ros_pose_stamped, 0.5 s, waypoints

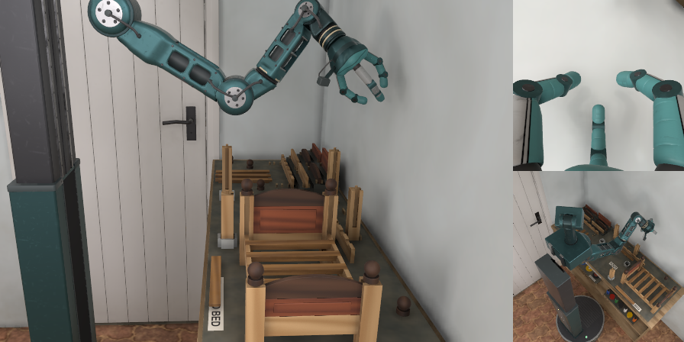R 698 -95 423, 68 6 -73, 2 99 10, 51, tips 0 -34 152, 30 17 152, -29 17 152. Base. Camera 298 -1215 580, 10 95 -30, 100 -10 2
pose: {position: {x: 0.6985, y: -0.0952, z: 0.4231}, orientation: {x: 0.029, y: 0.930, z: 0.044, w: 0.363}}
gripper: {position: 0.0514}
thumb: {thumb_x: 0.0000, thumb_y: -0.0338, thumb_z: 0.1523}
index: {index_x: 0.0296, index_y: 0.0171, index_z: 0.1522}
middle: {middle_x: -0.0293, middle_y: 0.0169, middle_z: 0.1524}
base: {forward: 0.0000, left: 0.0000, turn_left: 0.000}

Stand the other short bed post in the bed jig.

pose: {position: {x: 0.7105, y: -0.0716, z: 0.4053}, orientation: {x: -0.093, y: 0.984, z: -0.011, w: 0.149}}
gripper: {position: 0.0515}
thumb: {thumb_x: 0.0000, thumb_y: -0.0336, thumb_z: 0.1523}
index: {index_x: 0.0294, index_y: 0.0165, index_z: 0.1522}
middle: {middle_x: -0.0292, middle_y: 0.0174, middle_z: 0.1523}
